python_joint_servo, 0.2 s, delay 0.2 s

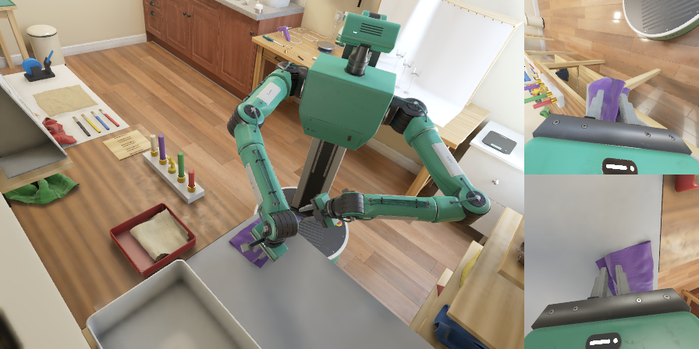R joints 92 5 -110 50 102 -92 69, 721 -79 863, -16 -22 -96, -41 -87 26, 16. L joints 76 39 -92 109 103 -52 -142, 485 13 850, -18 -62 -76, 32 69 -65, 30. Torso joints 576. Base. Camera 1306 21 1727, -72 -17 -67, -35 92 14
right.servo_j([1.614, 0.086, -1.915, 0.869, 1.772, -1.603, 1.199])
right.gripper.move(0.016)
left.servo_j([1.323, 0.674, -1.601, 1.911, 1.806, -0.908, -2.474])
left.gripper.move(0.030)
torso.move(0.576)
base.move(0.000, 0.000, 0.000)

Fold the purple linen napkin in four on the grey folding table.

right.servo_j([1.637, 0.162, -1.877, 0.975, 1.778, -1.544, 1.226])
left.servo_j([1.429, 0.648, -1.665, 1.950, 1.702, -0.979, -2.333])
torso.move(0.578)
